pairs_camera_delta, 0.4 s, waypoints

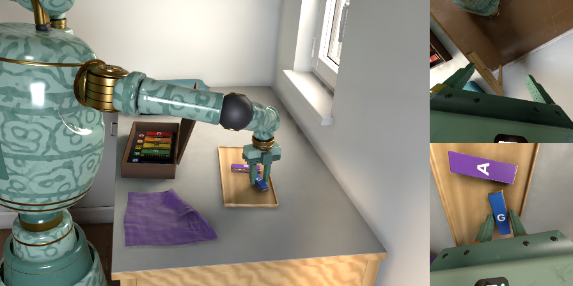R 142 115 1557, -4 88 47, 94 -13 33, 35. L -561 -302 1773, -4 88 47, -82 -30 49, 110. Base. Camera 1617, 4 -88 -47

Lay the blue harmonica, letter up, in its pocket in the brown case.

R: position x=+0 y=+0 z=-1 grip=-35 | L: position x=+0 y=+0 z=+0 | base forward=+0 left=+0 turn_left=+0.0
